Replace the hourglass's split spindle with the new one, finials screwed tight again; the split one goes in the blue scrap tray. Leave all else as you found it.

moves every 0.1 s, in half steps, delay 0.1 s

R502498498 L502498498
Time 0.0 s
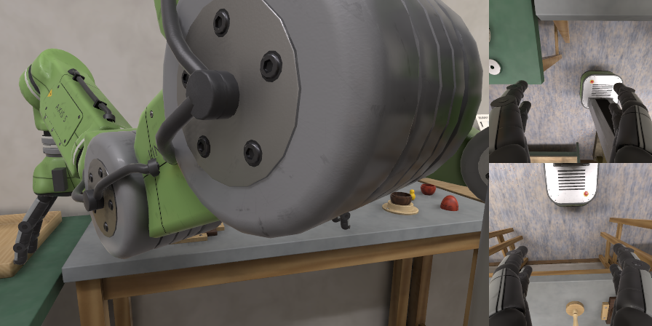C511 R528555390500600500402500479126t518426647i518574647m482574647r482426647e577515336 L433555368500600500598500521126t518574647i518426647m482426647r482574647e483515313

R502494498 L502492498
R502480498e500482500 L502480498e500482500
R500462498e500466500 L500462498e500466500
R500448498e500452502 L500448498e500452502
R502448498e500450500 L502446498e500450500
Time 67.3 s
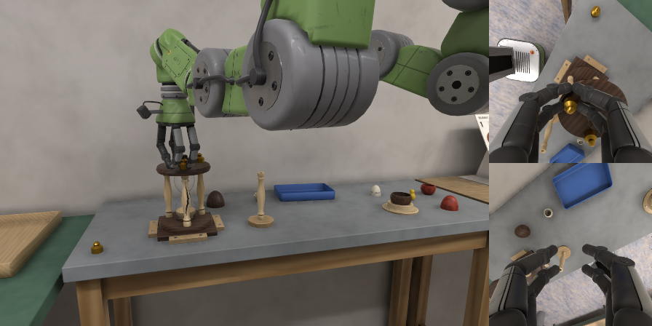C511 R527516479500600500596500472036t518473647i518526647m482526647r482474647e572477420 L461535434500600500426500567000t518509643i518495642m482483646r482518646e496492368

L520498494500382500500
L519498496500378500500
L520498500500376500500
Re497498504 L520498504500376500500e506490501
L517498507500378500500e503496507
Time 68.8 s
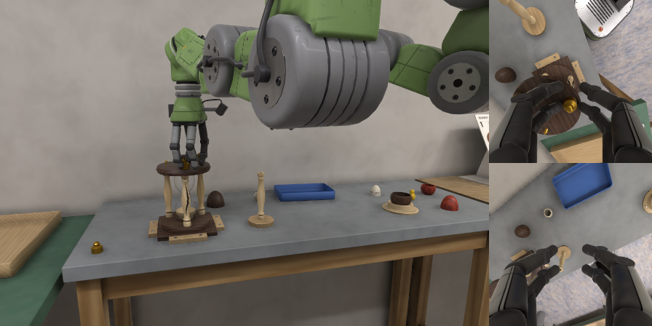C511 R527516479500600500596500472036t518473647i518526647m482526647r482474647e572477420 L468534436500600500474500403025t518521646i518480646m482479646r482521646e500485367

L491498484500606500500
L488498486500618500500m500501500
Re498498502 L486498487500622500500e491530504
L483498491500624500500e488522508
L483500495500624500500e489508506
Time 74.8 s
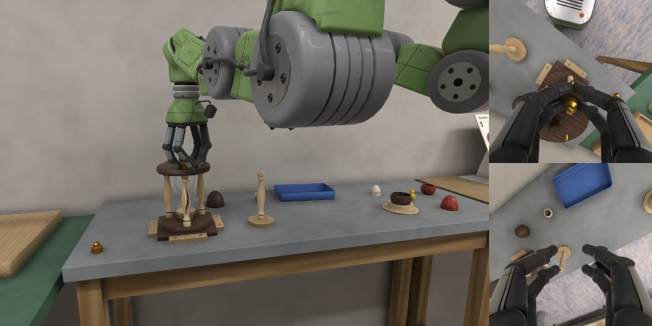C511 R527516479500600500596500472036t518473647i518526647m482526647r482474647e572477420 L468535435500600500440500420000t518509644i518496643m482483647r482517647e500486366

L503498505500442500500t500505502i500492502m500503499r500496499
L502498500t500506501i500490502m500499499r500500499
L500496498t500508502i500488502m500496500r500503500
L501494496500504500500m500496500r500504500
L499492494500526500500m500496500
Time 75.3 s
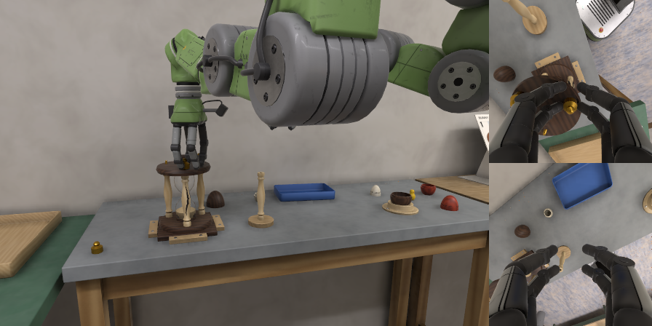C511 R527516479500600500596500472036t518473647i518526647m482526647r482474647e572477420 L468534437500600500481500402018t518518646i518484646m482481646r482519646e500485367

L500494490500556500500m500498500
L497496485500586500500
L491498484500606500500
L487498485500618500500
Re497498504 L484500487500622500500e489530504
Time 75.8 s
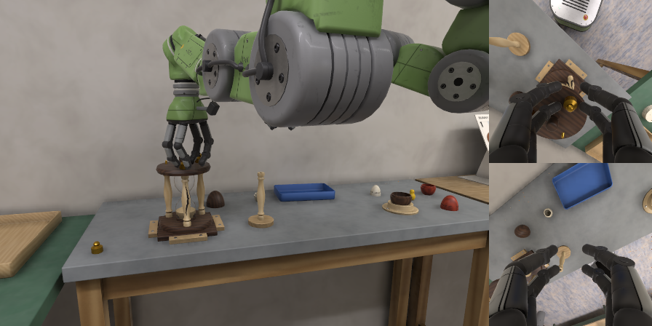C511 R527516479500600500596500472036t518473647i518526647m482526647r482474647e572477420 L467533434500600500432500427027t518522647i518479646m482478646r482522647e500487366

L483498493500624500500e489522506
L482500497500624500500e488512508
L484500501500622500500e488504510
Re497500504 L485502503500616500500t500497500i500502500m500502500r500497500e488508512
L489502504500606500500t500494500i500504500m500507500r500495500e490506512
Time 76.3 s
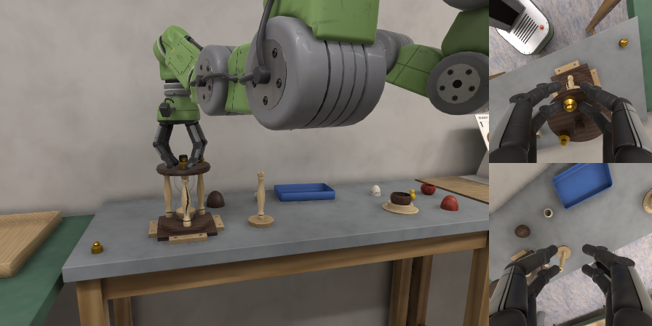C511 R527516479500600500596500472036t518473647i518526647m482526647r482474647e572477420 L463534433500600500404500527027t518522647i518479646m482478646r482522647e497492367

L491504504502592500500m500505500r500495500e492502509
L495504503502558500500t500494500i500504500m500505500r500495500e495502503
Lt500496500i500504500m500499500r500499500
L500500498500504502500i500504501m500499500
L503500496500498502500t500499499i500501500m500503499r500496499
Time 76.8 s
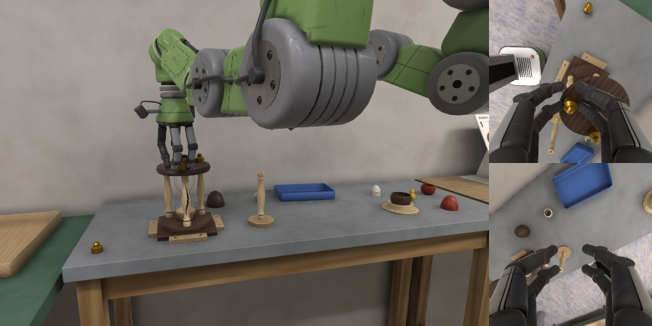C511 R527516479500600500596500472036t518473647i518526647m482526647r482474647e572477420 L460535435501600500440500580014t518514647i518483646m482482647r482518647e496492369

L505498495500474500500t500496498i500505498m500509498r500491497
L508498491500444500500t500493497i500510496m500514496r500486495
L512498490500414500500t500492497i500512495m500515495r500484494
L516498491500394500500m500515494r500484494
L520498494500382500500i500504497
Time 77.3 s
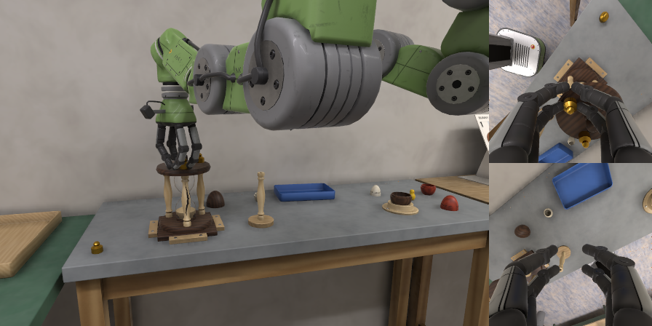C511 R527516479500600500596500472036t518473647i518526647m482526647r482474647e572477420 L461535434500600500416500554000t518507644i518493644m482483647r482517647e497491367

L519498496500378500500t500503501i500495501m500506498r500493498e509484494
L520498500500376500500t500504501i500494502m500505498r500494498e507488497
L520498504500376500500e506488501
L517498507500378500500t500499500i500501500m500510497r500489497e503492507
L514498511500382500500t500494498i500508497m500515495r500484494e500494508
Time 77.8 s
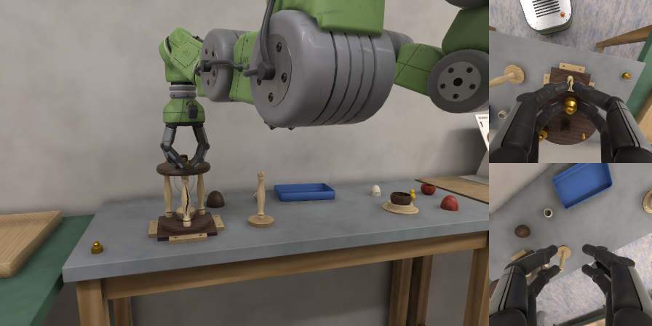C511 R527516479500600500596500472036t518473647i518526647m482526647r482474647e572477420 L466535434500600500413500451005t518510645i518489645m482482647r482518647e500486365

L510498510500394500500
L506498509502408500500e498496510
L505498507502442500500t500501500i500500499m500511496r500489496e497502507
L502498500500476498500t500509502i500492502m500503498r500497498
L502496498t500514503i500486504m500496500r500504500
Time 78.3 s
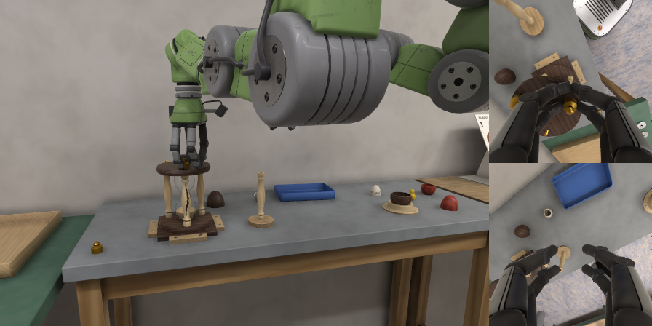C511 R527516479500600500596500472036t518473647i518526647m482526647r482474647e572477420 L468535437500600500479500402000t518507644i518493643m482483647r482517647e500485367

L501494496500504500500t500513502i500486504m500495500r500505500
L499492494502526502500t500508501i500491502r500505500
L498492489502556500500r500503500
L497496485500586500500r500501500
L493498484500606500500
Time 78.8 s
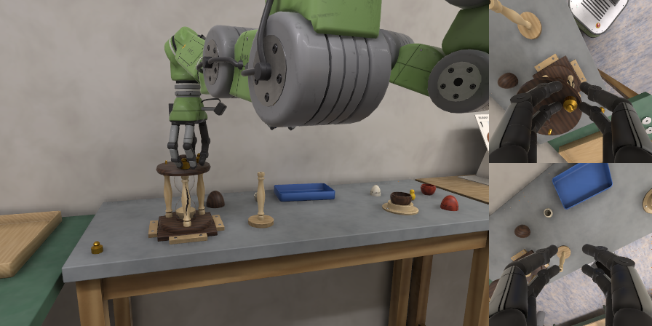C511 R527516479500600500596500472036t518473647i518526647m482526647r482474647e572477420 L468533436500600501463501407026t518521647i518479647m482478647r482522647e500486366

L487500485500618500500
Re497498504 L484500489500622500500e489530506
L483498493500624500500m500501500e488520510
L483498495500624502500e489508506
L484500499500622502500e488502510
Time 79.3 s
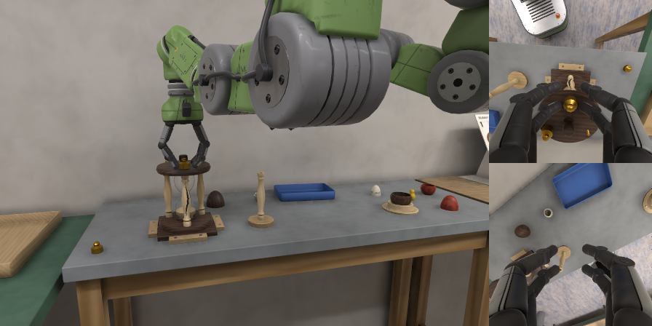C511 R527516479500600500596500472036t518473647i518526647m482526647r482474647e572477420 L465533433501600500401501484027t518522647i518479647m482478647r482522647e498491367

L485502503500618500500t500498500i500502500m500502500r500498500e488502512
L487504506500606500500t500495500i500505500m500505500r500495500
L489504506502592500500m500505500r500495500
L495504503502558500500t500495500i500505500m500505500r500495500e495504507
Lt500495500i500505500m500501500r500495500
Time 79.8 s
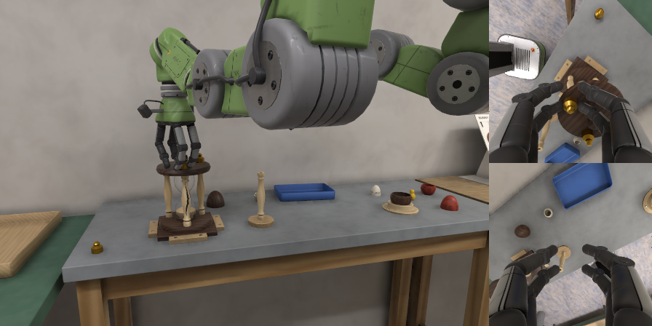C511 R527516479500600500596500472036t518473647i518526647m482526647r482474647e572477420 L460534434501600500432500573020t518518647i518482647m482481647r482519647e496493369

L503500496500504502500t500498499i500504498m500505498r500495498
L501500496t500496498i500507497m500510496r500491496
Lt500494497i500511495m500515495r500485494
Lt500494497m500515495
hold
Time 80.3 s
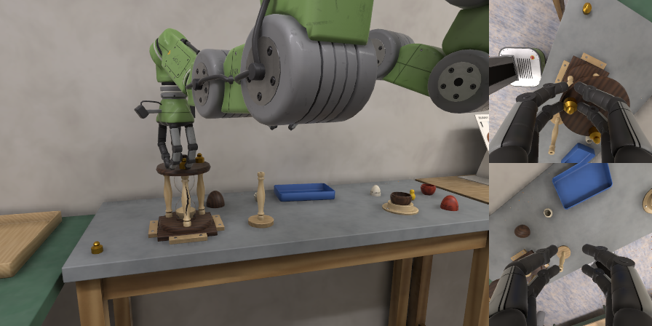C511 R527516479500600500596500472036t518473647i518526647m482526647r482474647e572477420 L460535435500600500440500580005t518511645i518490644m482483646r482518646e496493369

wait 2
Lt500502501i500498501m500510497r500490497
Lt500505503i500493503m500505499r500495499
Lt500504502i500494502m500506498r500494498
Lt500499499i500501499m500512495r500488495
L501500496500498500500t500495497i500507497m500515494r500485494
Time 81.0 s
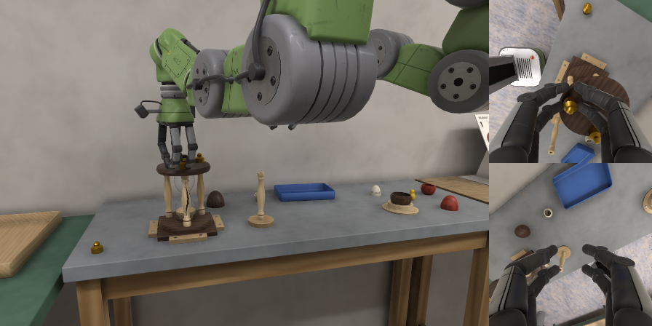C511 R527516479500600500596500472036t518473647i518526647m482526647r482474647e572477420 L460534435500600500440500580007t518513646i518490644m482482647r482518647e496493369

L503500494500476500500
L508498491500448500500t500497499i500504499
L512498490500418500500
L516498491500396500500t500504502i500495502m500507498r500493498
L518498491500382500500t500505502i500493503m500504499r500496499
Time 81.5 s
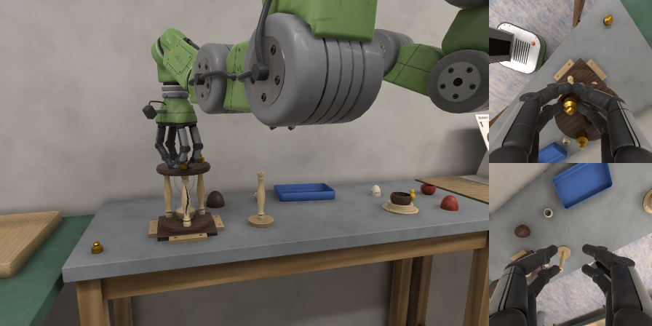C511 R527516479500600500596500472036t518473647i518526647m482526647r482474647e572477420 L462535434500600500412500547000t518509643i518495643m482483646r482517646e497491367

L519498496500378500500i500494502m500506498r500494498
L520498500500376500500t500498499i500502499m500511496r500488496
L520498504500376500500t500494498i500507497m500515495r500485495e506488501
L517498507500378500500m500514495e503498507
L512498510500382500500t500497499e500498510
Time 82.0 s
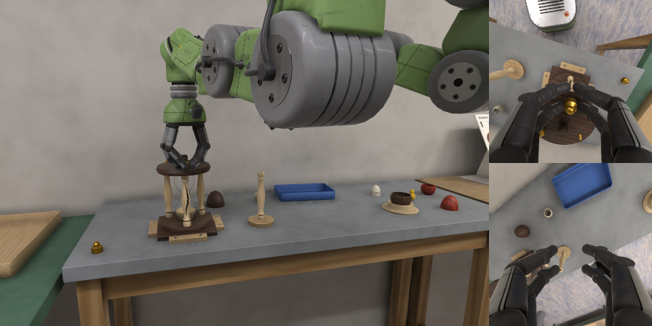C511 R527516479500600500596500472036t518473647i518526647m482526647r482474647e572477420 L467535434500600500417500444000t518509644i518494643m482483646r482517646e500485365

L510498512500392500500e498496512
L508498510502406500500t500502501i500498501m500510497r500490497e498496512
L505498507502438500500t500504501i500496501m500507497r500493497e499496508
L502498500500474498500t500508502i500490503m500501499r500499499
L500496498t500511502i500486503m500496500r500503500
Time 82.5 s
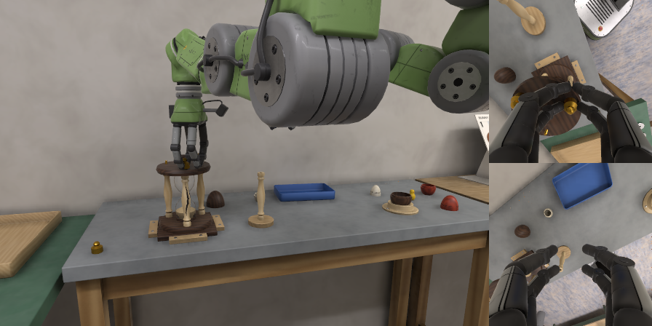C511 R527516479500600500596500472036t518473647i518526647m482526647r482474647e572477420 L468534437500600500480500402002t518511644i518492643m482483646r482518647e500485367

L501494496500502500500t500510502i500487503m500495500r500504500
L499492494502524500500r500504500
L500494490502552500500
L494496487500584500500r500501500
L493498484500604500500
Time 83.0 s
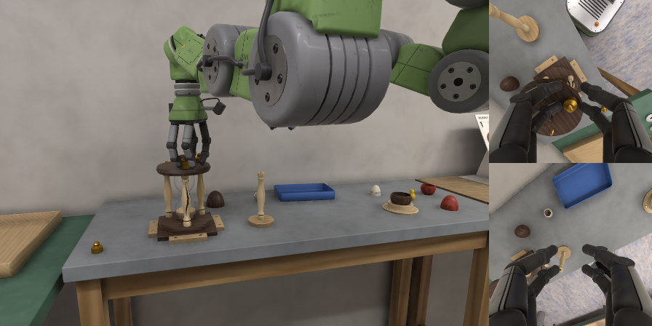C511 R527516479500600500596500472036t518473647i518526647m482526647r482474647e572477420 L468533436500600501458501409027t518522647i518478647m482478646r482522646e500485366

L487498485500618500500
Re497498504 L484500487500622500500e491530504
L483498491500624502500e488526508
L485500495500624500500e490514508
Re497500504 L484500499500622500500e488506510
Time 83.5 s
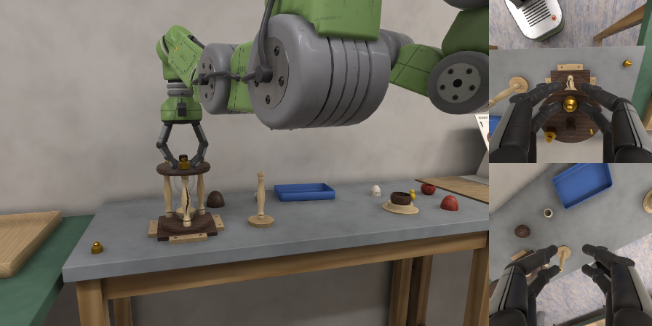C511 R527516479500600500596500472036t518473647i518526647m482526647r482474647e572477420 L464533433500600500400500493028t518522647i518478647m482478646r482522646e498491366

L483500503500618500500t500498500i500502500m500501500r500499500e488502512
Re497498504 L487502506502608502500t500495500i500505500m500507500r500495500e490508512
L491504506502594500500t500495500m500510500e492504509
L495504503500560500500t500495500i500505500m500504500r500495500
L498502500500526500500t500495500i500505500m500499500r500498500
